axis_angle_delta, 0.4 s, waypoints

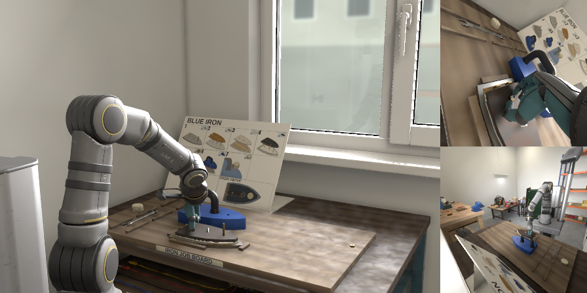R 484 4 37, 1 -1 -100, 93 38 0, 8, tips 14 24 91, 15 54 92, 5 37 62. Base. Camera -578 -574 498, 89 42 -19, 42 -91 -1

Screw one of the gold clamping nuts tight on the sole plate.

position: 0.1 0.1 -0.2; rotation: 0.80 0.40 -0.45 0.8; gripper: 0.0; thumb: 0.0 0.5 0.0; index: 0.1 -0.7 0.0; middle: 0.0 0.0 -0.1
base: 0.0 0.0 0.0
